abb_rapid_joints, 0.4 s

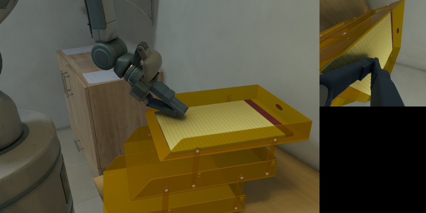R joints -20 36 139 -106 53 -82, 486 -34 223, 53 -62 -58, 17 -59 79, 0. Torso joints 255. Camera 143 -607 546, 40 82 -42, 89 -46 -4
MoveAbsJ [-20.5,36.0,138.8,-106.2,53.2,-81.8], vmax, fine, tool0;
g_MoveTo 0.0;
Set_torso [255.2];

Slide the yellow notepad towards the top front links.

MoveAbsJ [-20.6,37.4,138.3,-106.7,53.5,-80.7], vmax, fine, tool0;
